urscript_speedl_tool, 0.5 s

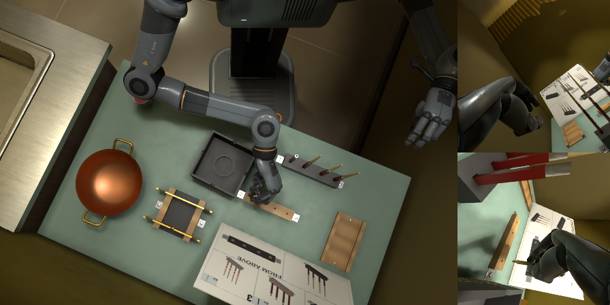R 75 1061 47, -52 65 -55, 69 -6 -73, 0, tips 16 38 123, 24 55 125, 6 51 122, -14 42 56. L 468 926 188, -32 65 -69, 27 76 59, 20, tips 17 -28 123, 25 -66 125, 6 -65 125, -13 -40 67. Base. Camera 1159, 0 99 16, 100 0 0

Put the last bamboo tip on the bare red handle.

speedl(in_tool([-0.043, 0.021, -0.175, -0.23, 0.10, -0.55]), a=5) # right
rq_move(255) # right
set_thumb([0.000, 0.000, 0.000]) # right
set_index([0.000, 0.000, 0.000]) # right
set_middle([0.000, 0.002, 0.002]) # right
set_ring([0.000, 0.000, 0.000]) # right
speedl(in_tool([0.000, 0.000, 0.000, 0.00, 0.00, 0.00]), a=5) # left
rq_move(200) # left
set_thumb([0.000, 0.000, 0.000]) # left
set_index([0.000, 0.000, 0.000]) # left
set_middle([0.000, 0.000, 0.000]) # left
set_ring([0.000, 0.000, 0.000]) # left
set_base([0.000, 0.000, 0.000])
